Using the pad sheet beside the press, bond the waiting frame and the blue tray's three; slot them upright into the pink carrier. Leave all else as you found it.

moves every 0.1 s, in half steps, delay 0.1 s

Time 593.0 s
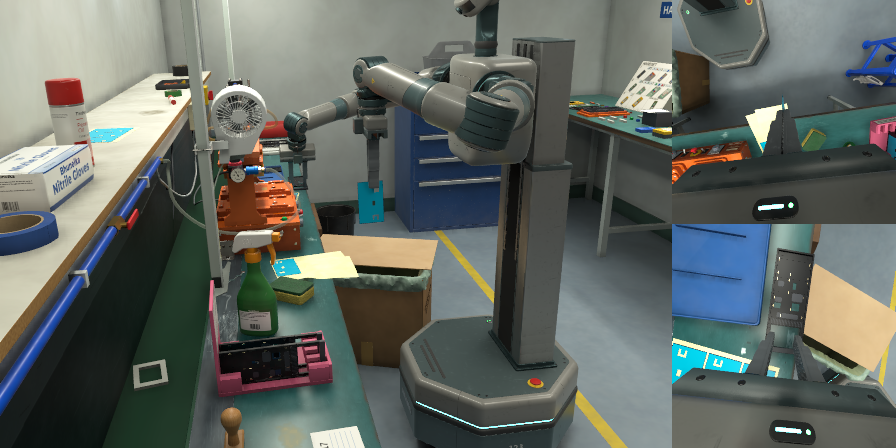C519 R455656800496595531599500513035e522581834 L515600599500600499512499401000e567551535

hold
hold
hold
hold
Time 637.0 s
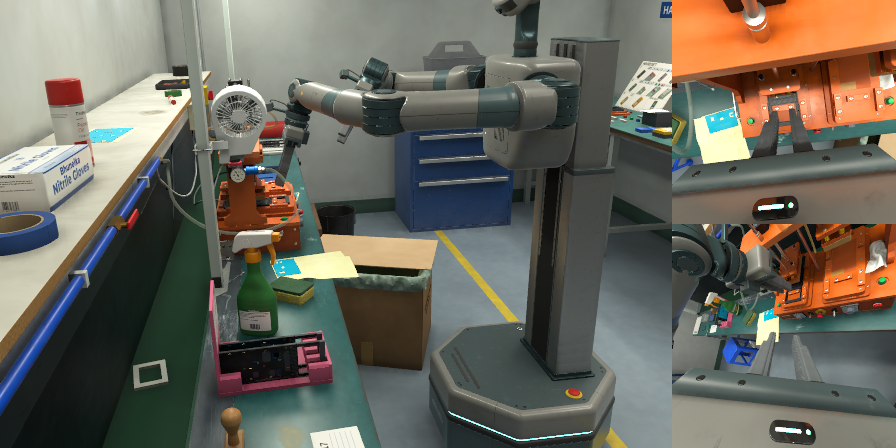C519 R496590698457566438490564576030e543565819 L451616668469595496487500599020e523556603

R502498496 L504498496
R502498494
hold
L502498496
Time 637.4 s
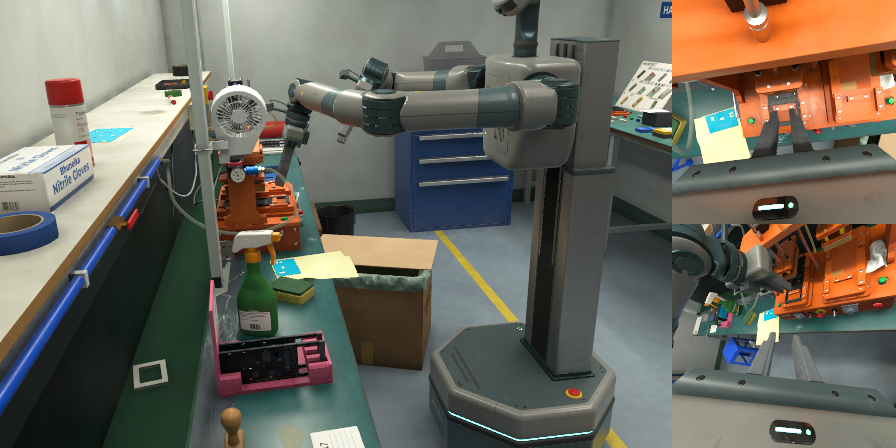C519 R496590697457566438490564576030e543565819 L451616668469595496487500599020e523556603

hold
hold
hold
hold
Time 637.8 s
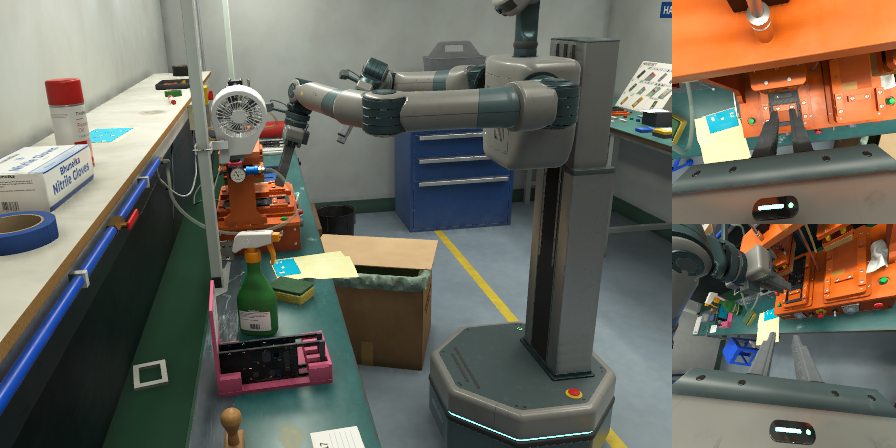C519 R496590697457566438490564576030e543565819 L451616667469595496487500599020e523556602

hold
hold
hold
L504512500
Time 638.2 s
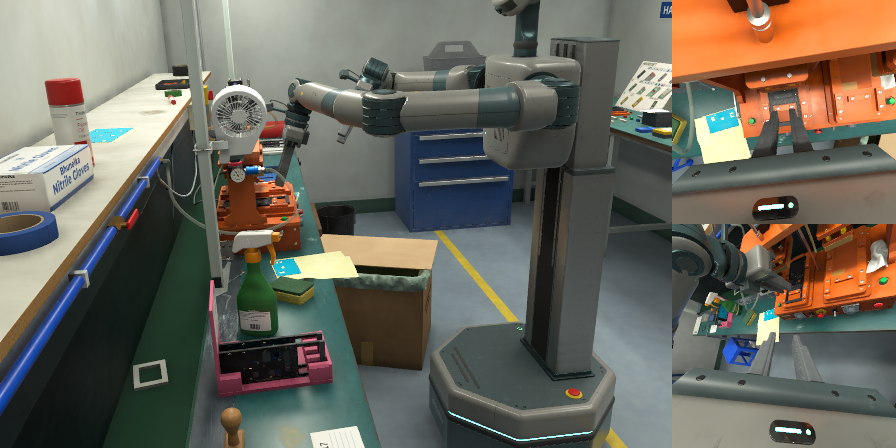C519 R496590697457566438490564576030e543565819 L451616667469595496487500599020e523556602

L504526502
L504542502
L504548504502498500500
L504544502
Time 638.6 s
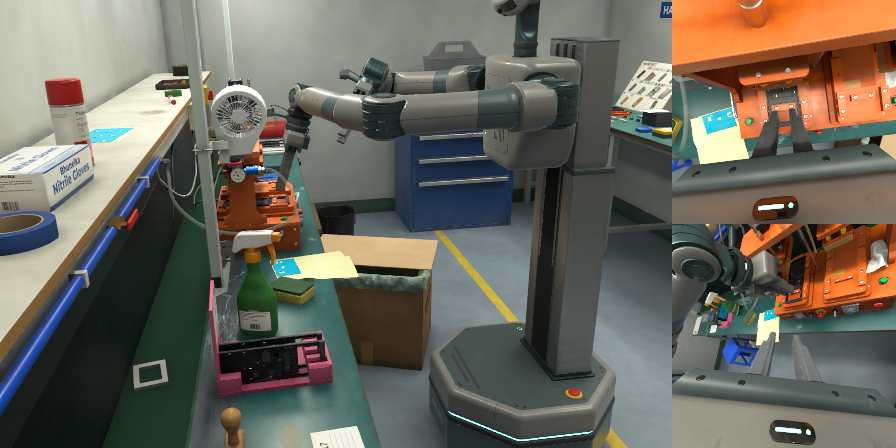C519 R496590697457566438490564576030e543565819 L451620668469595496487500599020e523558602

L504536500
R504498498 L502528500500500500500
L502522498
hold
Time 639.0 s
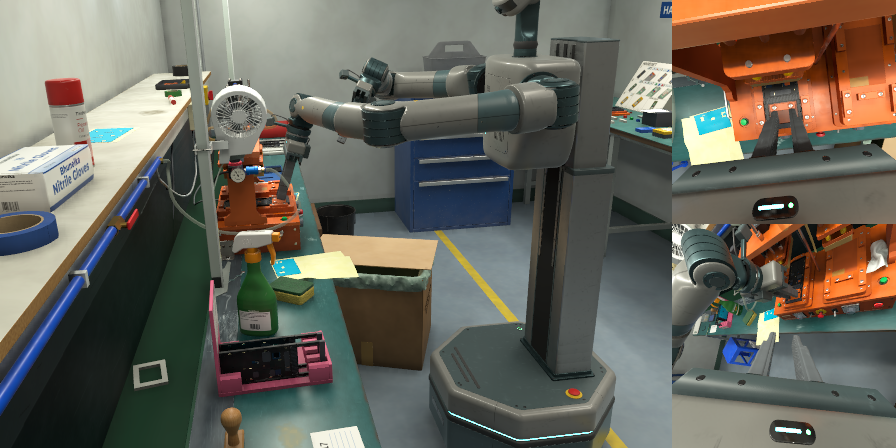C519 R496590697457566438490564576030e543565819 L451626668469595496486500599020e523562603

hold
hold
L502500498500500500522
hold
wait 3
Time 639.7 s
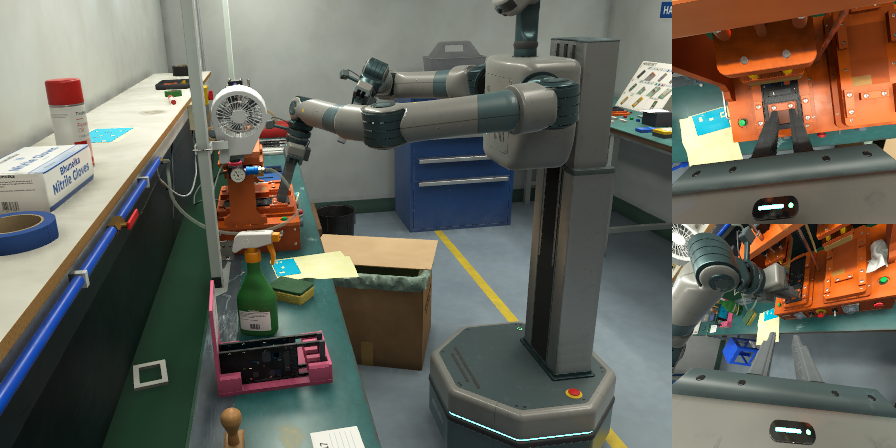C519 R497590697457566438490564576030e543565819 L451628668469595496486500599020e523563603

hold
hold
hold
hold
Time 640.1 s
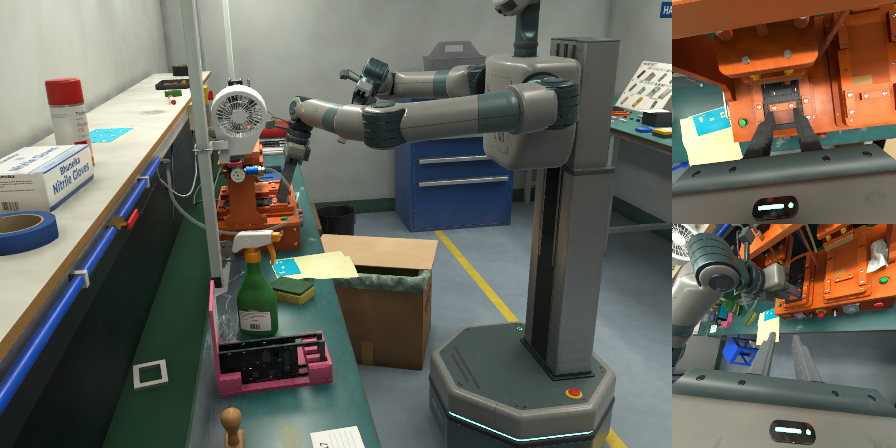C519 R497590697457566438490564576030e543565819 L451628668469595496486500599035e523563603

hold
hold
hold
hold
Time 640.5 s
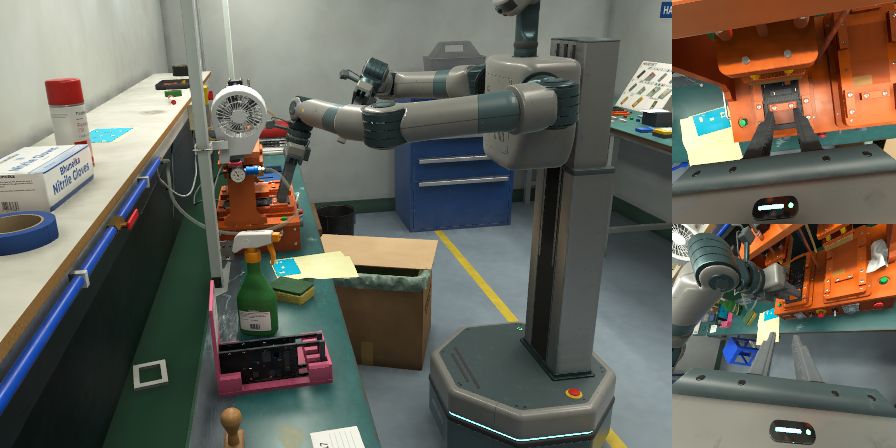C519 R497590697457566438490564576030e543565819 L451628668469595496486500599035e523563603

hold
hold
hold
hold
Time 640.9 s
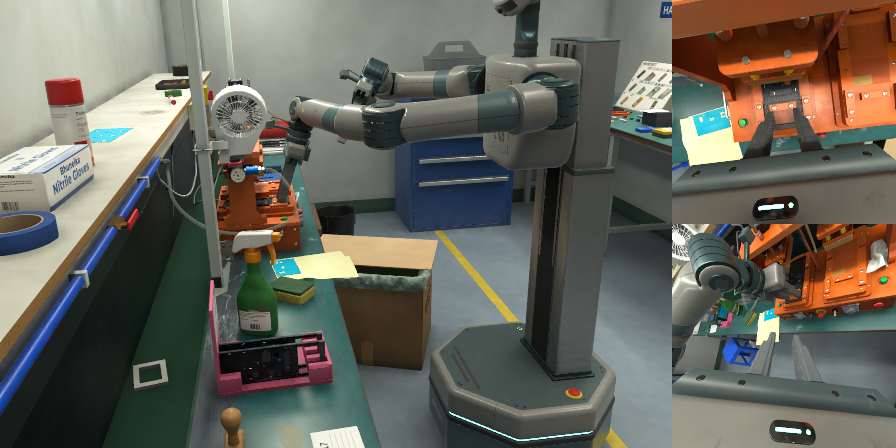C519 R497590697457566438490564576030e543565819 L451628668469595496486500599035e523563603

hold
hold
hold
hold
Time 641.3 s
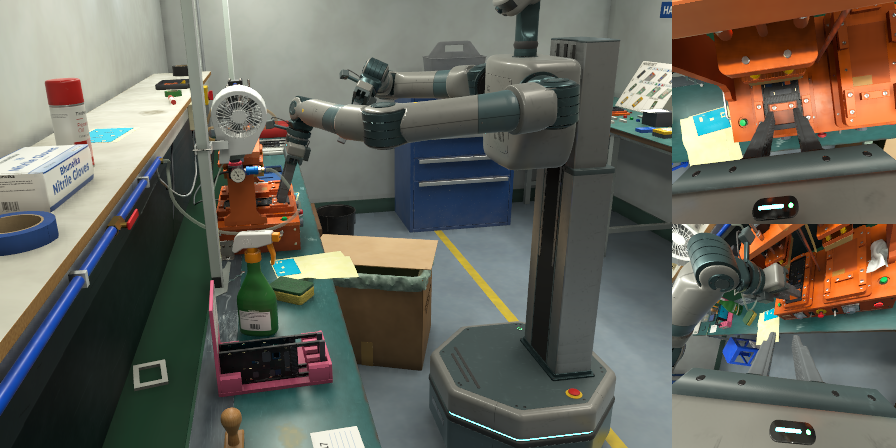C519 R497590697457566438490564576030e543565819 L451628668469595496486500599035e523563603

hold
hold
hold
hold
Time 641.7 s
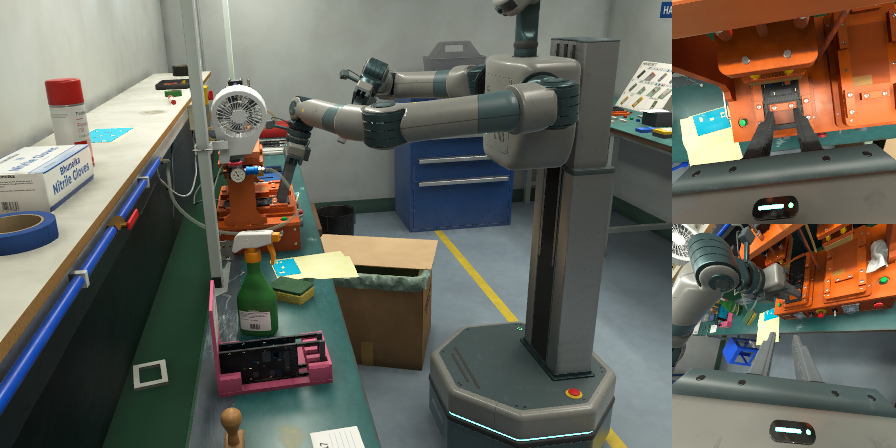C519 R497590697457566438490564576030e543565819 L451628668469595496486500599035e523563603

hold
hold
hold
hold
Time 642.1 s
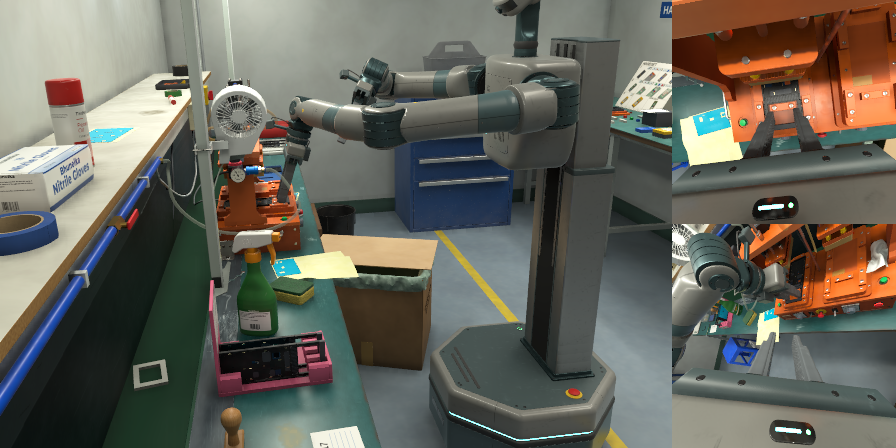C519 R497590697457566438490564576030e543565819 L451628668469595496486500599035e523563603

hold
hold
hold
hold
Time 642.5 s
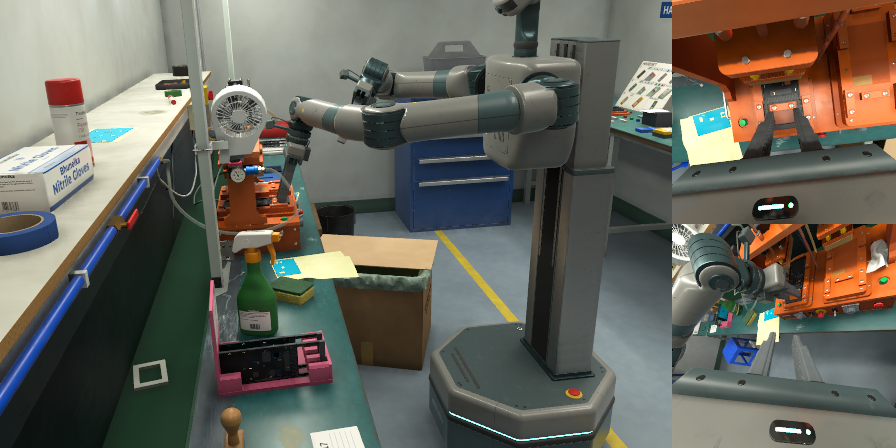C519 R497590697457566438490564576030e543565819 L451628668469595496486500599035e523563603

hold
hold
hold
hold
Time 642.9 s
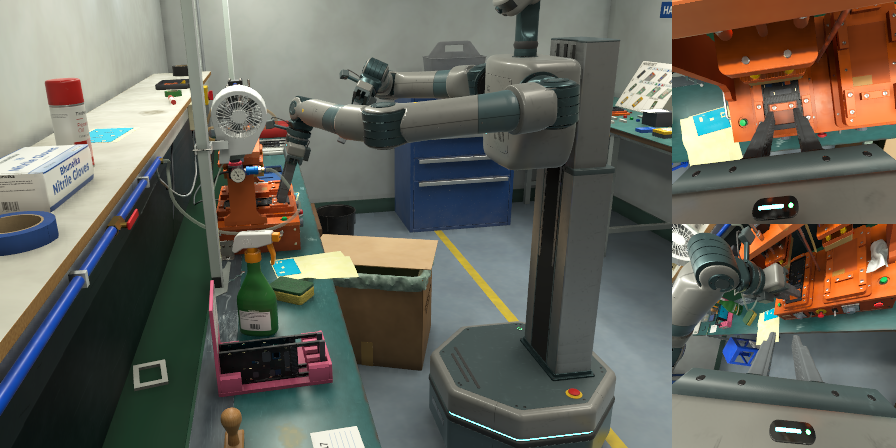C519 R497590697457566438490564576030e543565819 L451628668469595496486500599035e523563603

hold
hold
hold
hold
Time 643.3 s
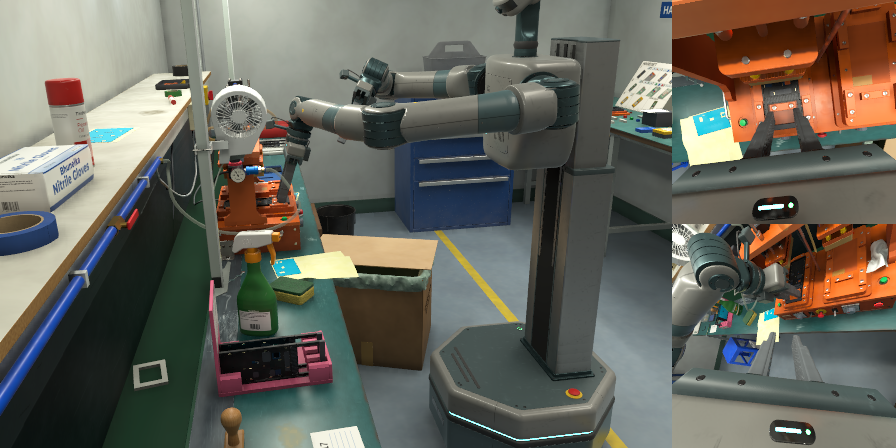C519 R497590697457566438490564576030e543565819 L451628668469595496486500599035e523563603

hold
hold
hold
hold
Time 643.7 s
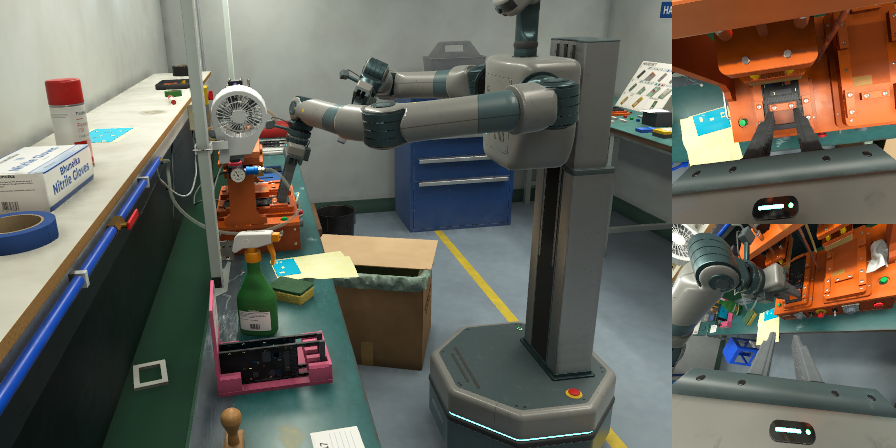C519 R497590697457566438490564576030e543565819 L451628668469595496486500599035e523563603

hold
hold
hold
hold
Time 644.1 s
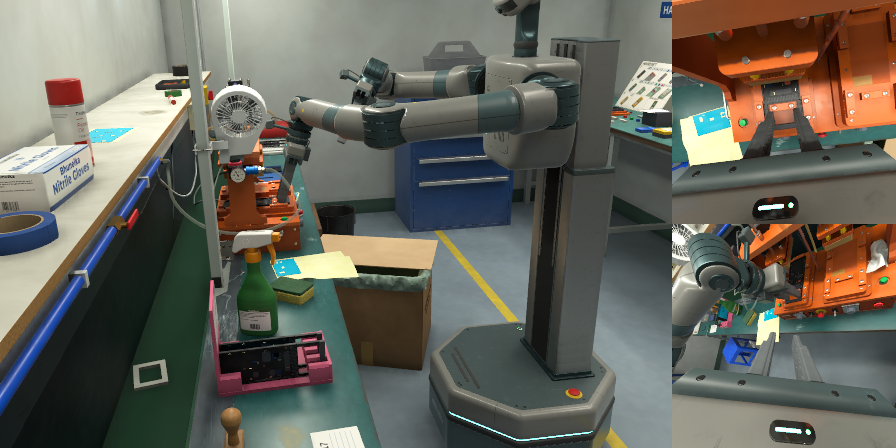C519 R497590697457566438490564576030e543565819 L451628668469595496486500599035e523563603

hold
hold
hold
L502498500
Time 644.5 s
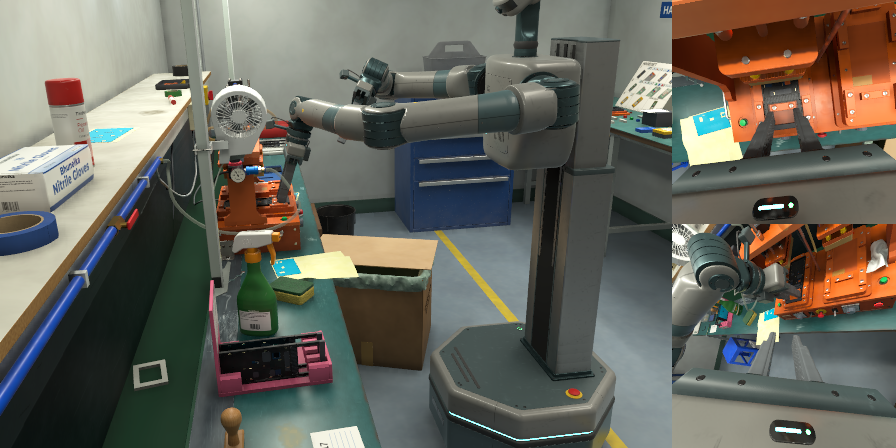C519 R497590697457566438490564576030e543565819 L451628668469595496486500599035e523563603

L502488500
L506474502
L524464502
L546460505e503478482
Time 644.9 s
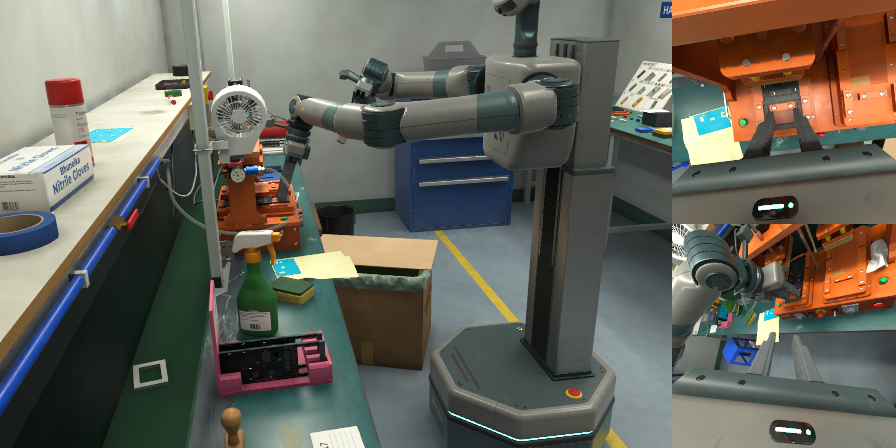C519 R496590697457566438490564576030e543565819 L451626668470595496486500599035e523563603

L571466509e504480474
L589472512502500500500e506482468
L601478513508500499500e509494457
L605480515514500501500
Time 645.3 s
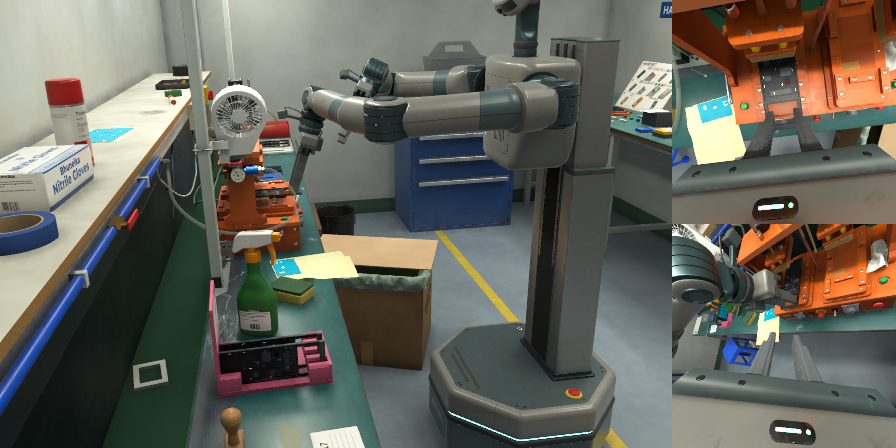C519 R497590697457566438490564576030e543565819 L462621670469595496486500599035e524559599

L603480517526500502500
L602482519536500504500
L592484520544500505500
R502500498 L584484520550500505500
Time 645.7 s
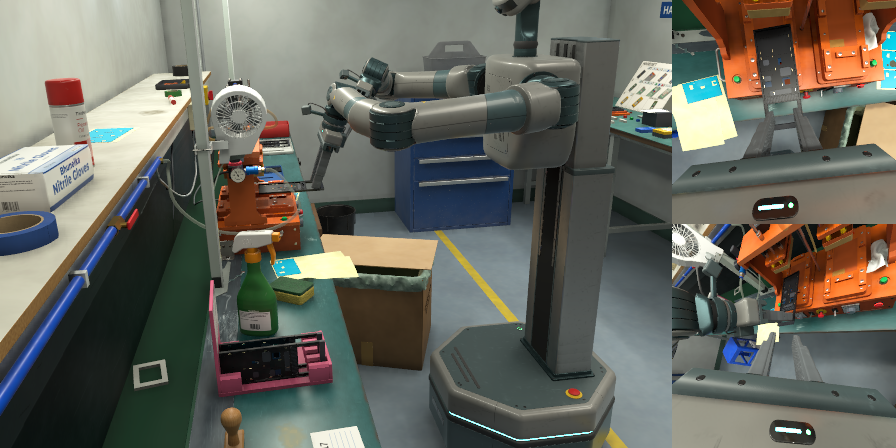C519 R497590697457566438490565576030e543565819 L478618673467594509486485598035e527561588

R497506492 L578484521553500506500
R493514484 L573482519553500506500
R488520477 L573482519553502506500
R484524475 L571482517553502506500e563570418
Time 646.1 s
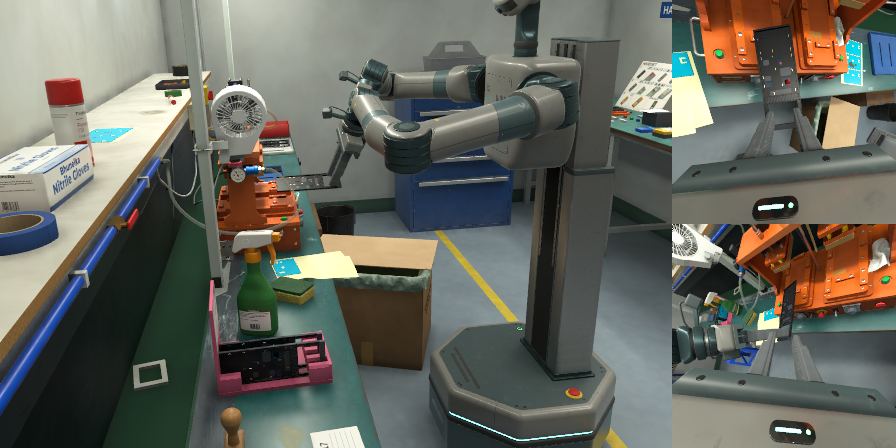C519 R496591696457566438490565576030e542566818 L490616676464586535487458590035e534571573

R484524473 L573480517553502506500
R484524473 L571478515551500507500
R486524475 L567480516547500507500
R486522477 L559482512540500505500
